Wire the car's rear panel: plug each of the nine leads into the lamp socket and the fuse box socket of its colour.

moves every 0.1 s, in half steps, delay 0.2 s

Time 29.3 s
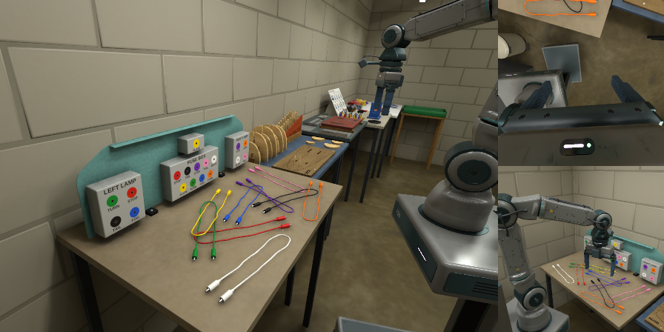C522 R614537485500600500520500598110e661464412

hold
B500500504
B500500513
B500500527
B500500542
R499500498 B500500554
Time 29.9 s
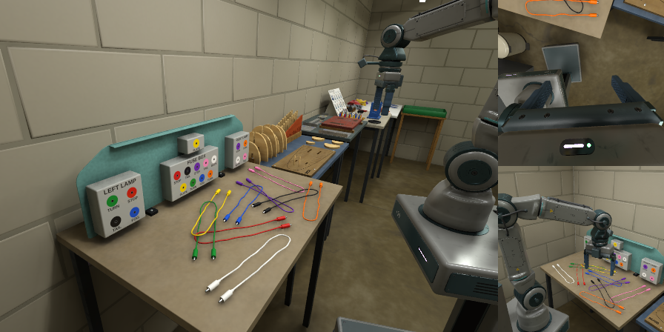C522 R613537484500600500519500598110e661464412

B500500565
B500500572
R498500500 B500500579
B500500582
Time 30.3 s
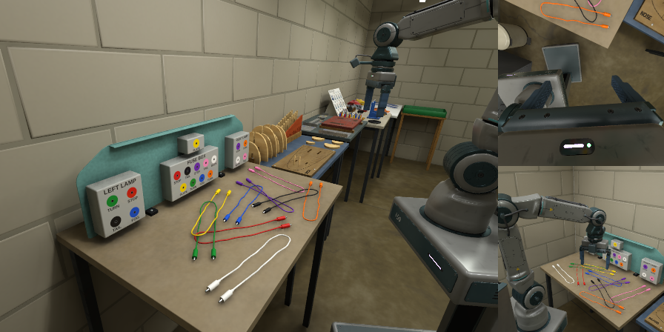C522 R602537476500600500503500600110e661464412

B500500585
B500500583
B500500580
B500500573
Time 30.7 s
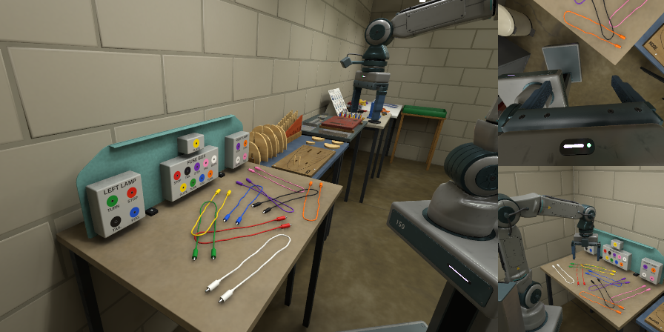C522 R589537461500600500481500598110e661464412

B500500564
B500500554
B500500542
B500500529
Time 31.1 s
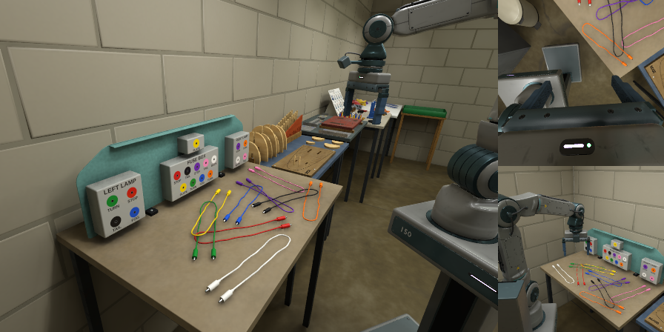C522 R581537445500600500462500592110e661464411

R502500501 B500500514
R501500502 B505500503
B517500498
B533500498
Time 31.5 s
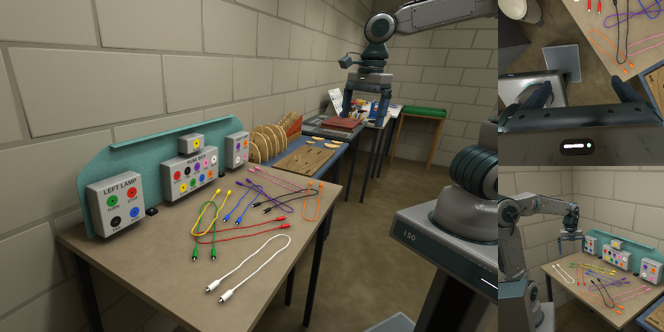C522 R579537439499600500455500589110e661464411

B547500499
B557500500
B562500500
B563500500
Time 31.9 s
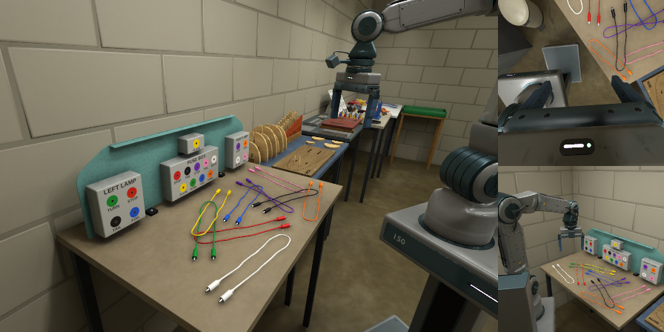C522 R567537434499600500455500590110e652464406

B559500500
B550500500
B536500500
B520500500
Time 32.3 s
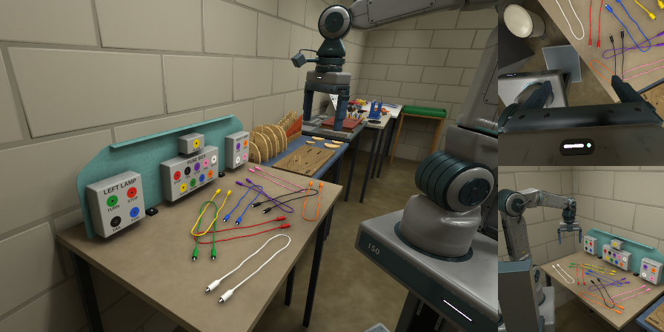C522 R545537423500600500456500590110e630464395

B506500498
B500500491
B498500480
B500500468
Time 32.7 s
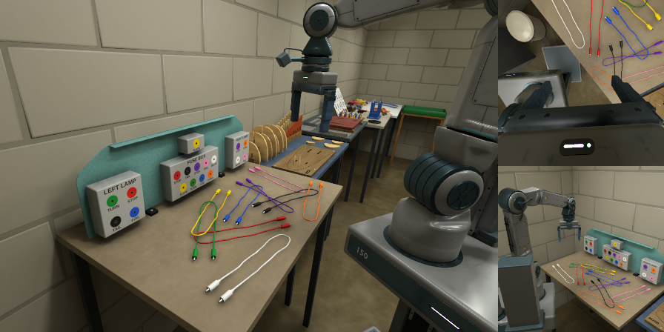C522 R538537420500600500456500590110e620464391

B500500457
R501500502 B501500448
B500500439
B500500431
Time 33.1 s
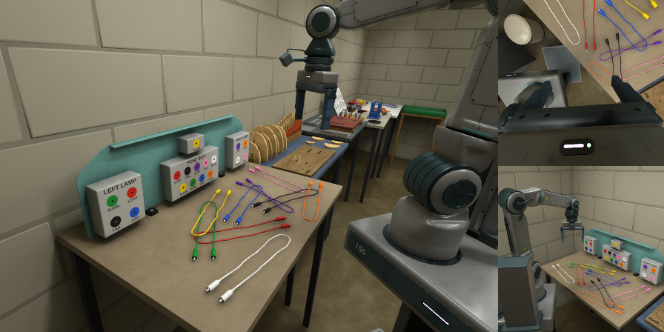C522 R542537427499600500464500593110e621464391

B500500425
B500500420
B500500416
B500500413
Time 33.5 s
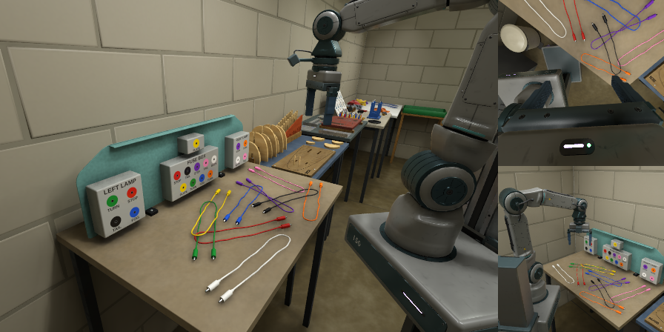C522 R550537442499600500483500598110e620464391

B500500411
B500500412
B500500413
B500500417
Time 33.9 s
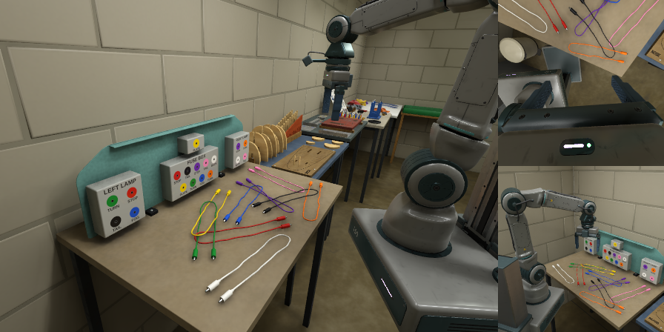C522 R564537458500600500506500600110e620464391

B500500422
B500500429
B500500436
B500500444
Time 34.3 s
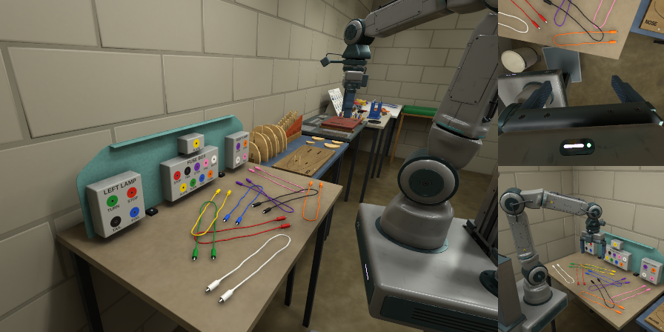C522 R580537469500600500529500596110e620464392

B500500453
B500500464
B500500475
B500500486
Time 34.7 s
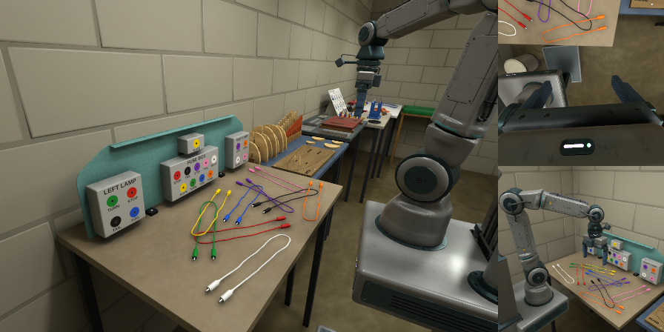C522 R592537474500600500543500590110e620464392

R497500500
hold
hold
hold
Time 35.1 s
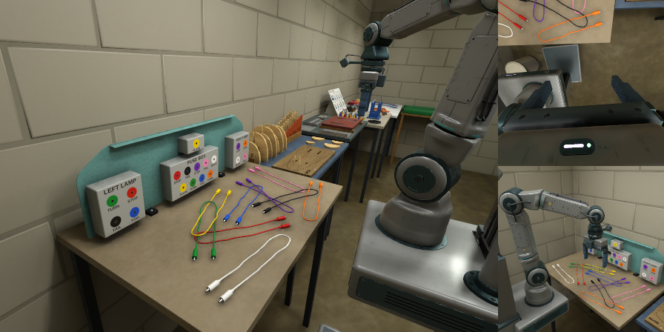C522 R595537475500600500546500589110e620464392

R472512496504500505460 B500500500
R442526493506502511460
R417536489508502514460
R413538490508504514460
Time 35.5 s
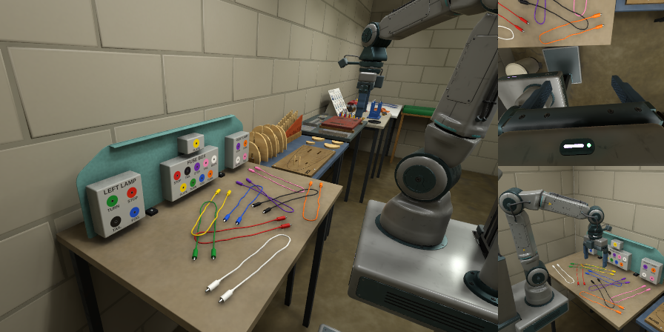C522 R592538475498600502546499589096e620464392

R407540489509504516460
R402540489509504518500
R398544487510502520500
R396544488510502520500
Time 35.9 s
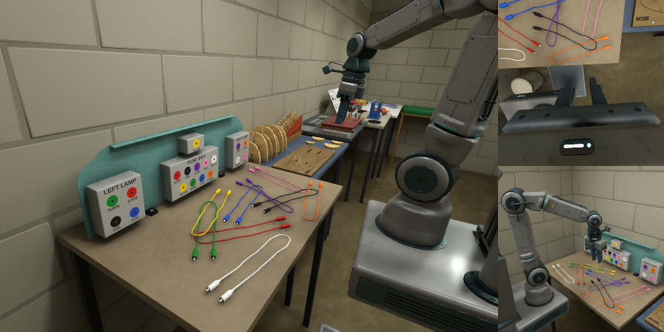C522 R574546473488599508549499587030e619464393

R394544489510504520500
R394544489510504520500
R396544488512504519500
R399542488512502519500
